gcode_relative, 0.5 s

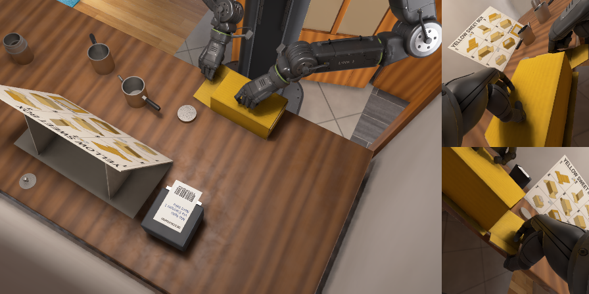R 286 -101 790, 14 -2 -99, 98 -12 14, 13, tips 14 17 91, 16 48 92, 5 36 63, -8 34 56, -17 33 50. L 371 39 850, 8 -9 -99, -61 79 -12, 15, tips 14 -20 90, 14 -60 92, 6 -36 62, -9 -34 55, -18 -33 50. Base. Camera 934 124 1758, -40 -11 -91, -33 94 3

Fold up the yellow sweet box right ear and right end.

T1 G91 G1 X2.2 Y-0.6 Z-1.0 A0.8 B7.1 C-1.2 S0.0
T1 M100 (thumb) 1.5 8.0 -2.2
T1 M100 (index) 0.7 -5.8 -3.9
T1 M100 (middle) 0.8 -0.1 -2.6
T1 M100 (ring) 0.1 -0.2 -2.9
T1 M100 (little) -0.3 0.0 -2.0
T2 G91 G1 X0.0 Y0.0 Z0.0 A0.0 B0.0 C0.0 S21.8
T2 M100 (thumb) 0.1 1.8 -0.2
